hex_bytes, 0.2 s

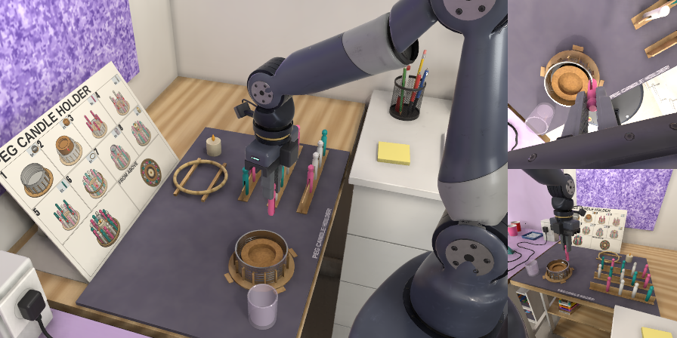R 30 603 735, 0 100 0, 54 0 84, 13. Base. Camera 1567, 0 60 80, 100 1 0

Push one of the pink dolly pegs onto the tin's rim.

80A7C68C77EF80165CE9C800800800
